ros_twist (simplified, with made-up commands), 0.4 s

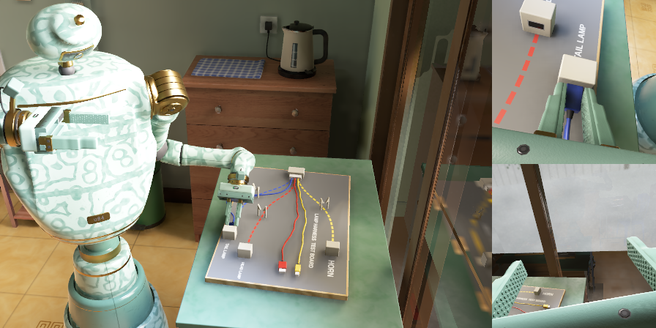R 429 4 613, 35 93 -7, 93 -35 10, 110. L 115 397 52, 63 -44 -64, -57 -82 1, 18. Base. Camera 1304 -90 1043, -78 35 -52, 41 91 0

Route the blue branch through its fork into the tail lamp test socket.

right_twist: {linear: {x: 0.000, y: 0.000, z: 0.000}, angular: {x: 0.00, y: 0.00, z: 0.00}}
right_gripper: {position: 0.110}
left_twist: {linear: {x: 0.000, y: -0.001, z: 0.001}, angular: {x: 0.00, y: 0.01, z: 0.00}}
left_gripper: {position: 0.041}
cmd_vel: {linear: {x: 0.000, y: 0.000}, angular: {z: 0.000}}
